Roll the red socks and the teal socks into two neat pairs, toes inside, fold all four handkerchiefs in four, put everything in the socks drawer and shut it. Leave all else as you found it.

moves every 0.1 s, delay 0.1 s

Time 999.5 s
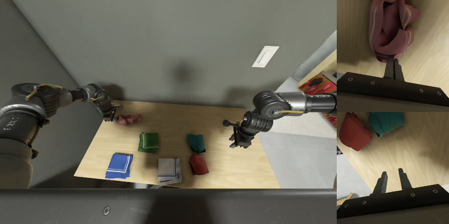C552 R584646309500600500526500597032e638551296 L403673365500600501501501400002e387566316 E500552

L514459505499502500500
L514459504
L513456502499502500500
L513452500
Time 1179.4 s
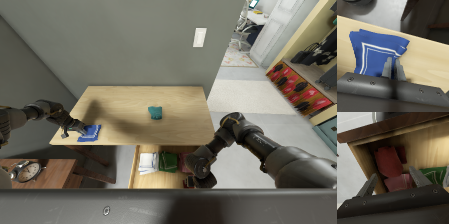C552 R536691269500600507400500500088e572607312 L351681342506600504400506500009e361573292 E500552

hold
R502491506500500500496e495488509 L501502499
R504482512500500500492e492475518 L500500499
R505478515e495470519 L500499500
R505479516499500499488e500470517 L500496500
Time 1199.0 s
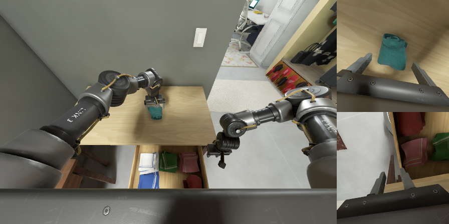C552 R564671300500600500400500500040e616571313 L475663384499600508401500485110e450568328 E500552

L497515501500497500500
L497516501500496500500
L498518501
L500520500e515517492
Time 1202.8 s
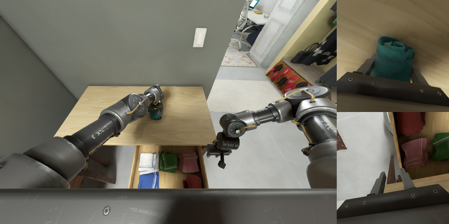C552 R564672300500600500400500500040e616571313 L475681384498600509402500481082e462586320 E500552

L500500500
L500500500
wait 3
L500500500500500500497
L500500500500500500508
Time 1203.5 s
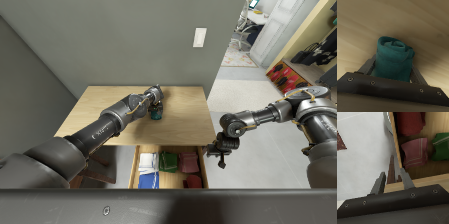C552 R564672300500600500400500500040e616571313 L475681384498600509402500481079e462586320 E500552

hold
L500500500500500500497
hold
hold
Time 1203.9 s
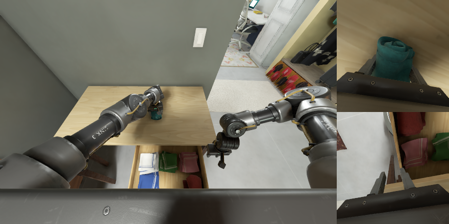C552 R564672300500600500400500500040e616571313 L475681384498600509402500481076e462586320 E500552

L500500500500500500497
hold
hold
hold
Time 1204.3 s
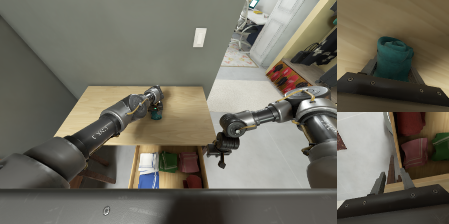C552 R564672300500600500400500500040e616571313 L475681384498600509402500481070e462586320 E500552

L500499499500500500497
L500499499500500500508e497496503
L501500500500500500497e497496503
L501500500e499498501
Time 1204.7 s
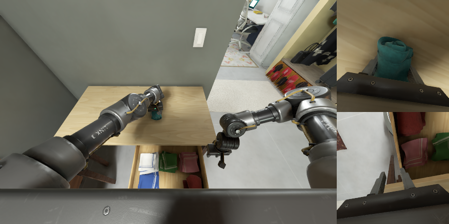C552 R564672300500600500400500500040e616571313 L475681384498600509402500481068e461585321 E500552

hold
L500500499500500500497
hold
hold
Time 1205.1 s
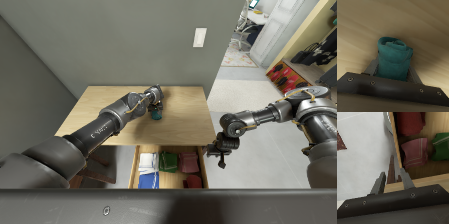C552 R564672300500600500400500500040e616571313 L475681384498600509402500481062e461585321 E500552

hold
L500500500500500500497
L500500500500500500508
L501500499500500500497
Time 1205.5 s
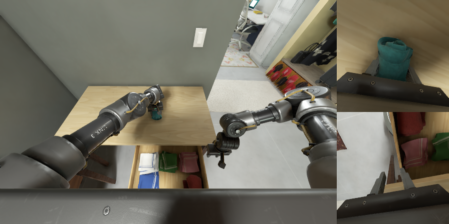C552 R564672300500600500400500500040e616571313 L475681384498600509402500481059e461585320 E500552

hold
L500499500500500500497
hold
hold
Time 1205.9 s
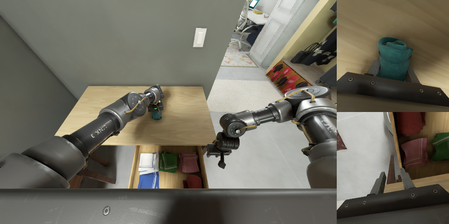C552 R564672300500600500400500500040e616571313 L476681384498600509402500481053e461585321 E500552

hold
L500500500500500500497
L500500500500500499496e497498502
L500500500500500499497e497497503
L500500500500500500500e499498501
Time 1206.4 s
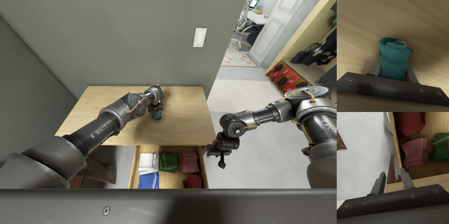C552 R564672300500600500400500500040e616571313 L476681384499600509402501481047e461584321 E500552

L500500500500500500497
hold
hold
hold
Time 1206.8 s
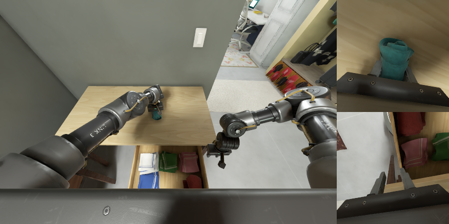C552 R564672300500600500400500500040e616571313 L476681384499600509402501481045e461584321 E500552

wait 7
L500500500500500500497
L500500500500500500496
L500500500500500500508
L500500500500500500497
hold
hold
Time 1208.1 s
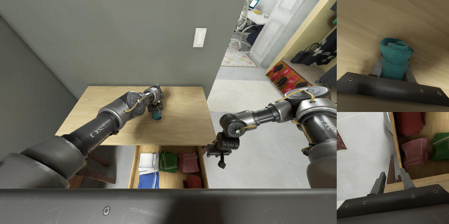C552 R564672300500600500400500500040e616571313 L476681384499600509402501481043e461584321 E500552

hold
L500500500500500500497
hold
L500500499500500500497
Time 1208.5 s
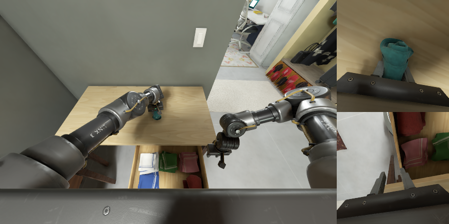C552 R564672300500600500400500500040e616571313 L476681384499600509402501481036e461584321 E500552

hold
L499500500
hold
L500499500
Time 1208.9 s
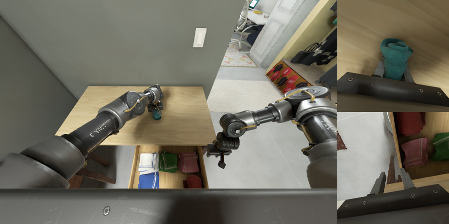C552 R564672300500600500400500500040e616571313 L476681384499600509402501481034e461584321 E500552

L500498500
L500497499
L500496499
L499494497
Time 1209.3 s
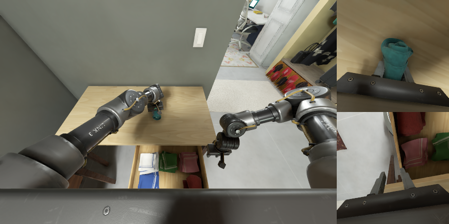C552 R564672300500600500400500500040e616571313 L476680384499600509402501481034e459582322 E500552

L499491495e489489508
L500489495e487488508
L500488494e486488508
L500488494
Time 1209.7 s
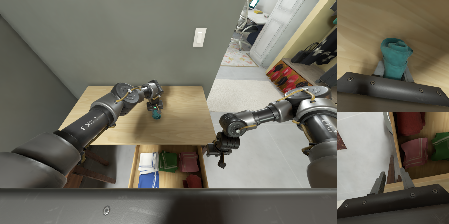C552 R564672300500600500400500500040e616571313 L476676382499600509402501481034e454577325 E500552

L500489495
L500493496
L500497499
hold
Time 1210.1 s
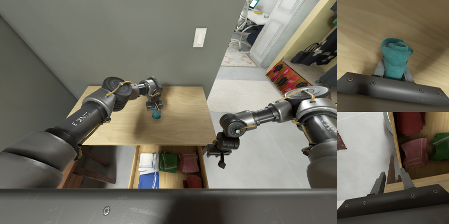C552 R564672300500600500400500500040e616571313 L476673380499600509402501481034e450573327 E500552

hold
hold
L501498490
L503496480500501501497
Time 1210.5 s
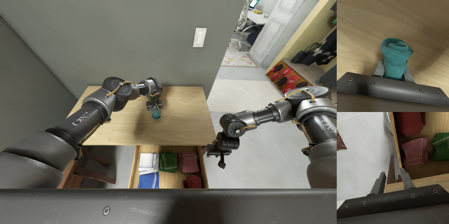C552 R564672300500600500400500500040e616571313 L476673379499600508402500481034e448572327 E500552

L504495475500501500496
L504495475500501500500
L504495476500501500500
L504495476500502500500
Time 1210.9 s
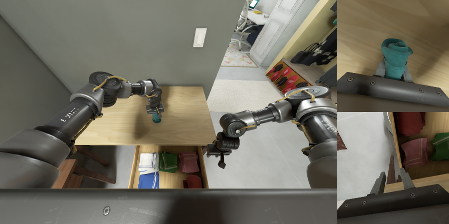C552 R564672300500600500400500500040e616571313 L477671370498600509402500482030e441569329 E500552

L504495475
L504496475499501500500
L504498472499501500500
L506499469
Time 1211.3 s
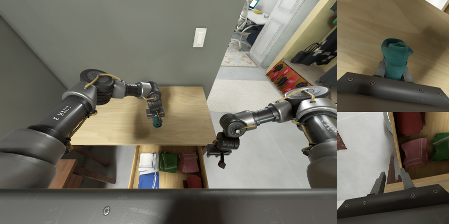C552 R564672300500600500400500500040e616571313 L479669358499600509401500485030e434567330 E500552

L507500467500501500500
L507500468500502500500
L507500468e499500500
L507500468499501500500e501500500
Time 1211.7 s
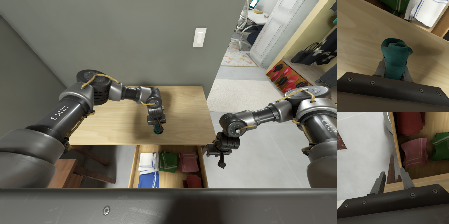C552 R564672300500600500400500500040e616571313 L482669344499600509401500487030e432567329 E500552

L507500468499501500500e503501500
L507500468500502500500
L506500468500502500500
L506500467
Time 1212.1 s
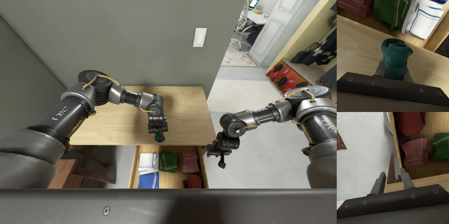C552 R564671300500600500400500500040e616571313 L485669331499600509401500489030e434568329 E500552

L507500467499501500500
L507500467500502500500
L507500468
L507501468500501500500
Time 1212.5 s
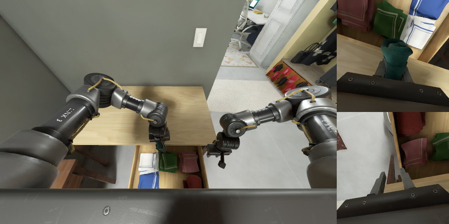C552 R564671300500600500400500500040e616571313 L488669317500600509400501490030e438571329 E500552

L509506470499502500500
L511511471499502499500
L511514472499503498500e517515494
L511514471499503498500
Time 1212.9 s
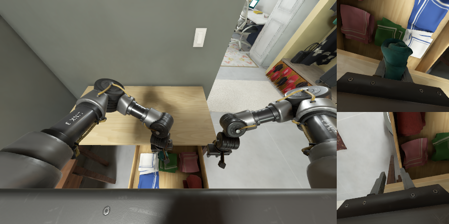C552 R564671300500600500400500500040e616571313 L492673305501600508400502494030e444576327 E500552

L512514472500502498500
L512514471500502498500
L512514471500503498500
L512514471499503498500
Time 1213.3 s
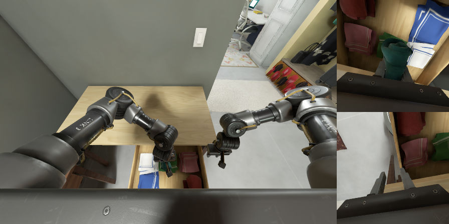C552 R564671300500600500400500500040e616571313 L497679293504600508400505497030e452584323 E500552

L512514471499502498500
L511514473500502498500
L509515476500502497500
L507515480500501497500
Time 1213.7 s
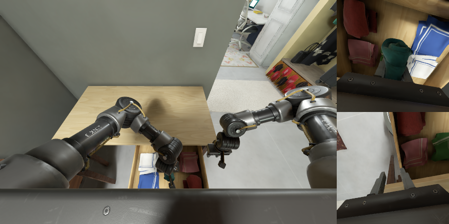C552 R564671300500600500400500500040e616571313 L502685281508599507400508500030e457593318 E500552

L505516482500500496500e496523488
L505516483500500496500e490527486
L505516482500500496500e490527485
L505516483500500496500e489526485
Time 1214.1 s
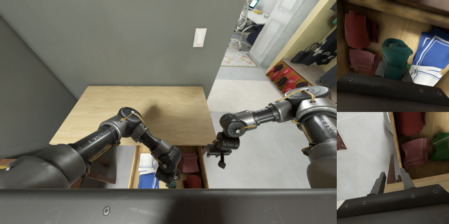C552 R564672300500600500400500500040e616571313 L504692274513599507401513500030e455603313 E500552

L505516482500500496500e487528483
L505515484500500497500e489524484
L504514490500500497500e491515489
L503514496500500497500
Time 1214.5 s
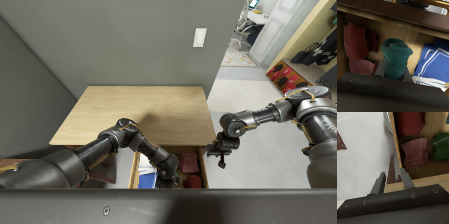C552 R564671300500600500400500500040e616571313 L506699268517598507402517500030e451613306 E500552

L501514499500500497500
L501513499500500497500
L502513500500500497500
L502512500500500497500
